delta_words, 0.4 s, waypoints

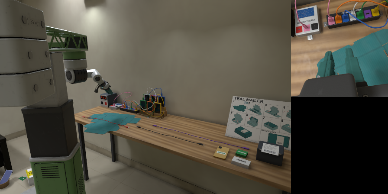R -344 398 1766, 38 76 52, 81 1 -59, 23. Base. Camera 626, -1 25 97, 100 3 0

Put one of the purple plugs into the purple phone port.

R up 34 B500500500
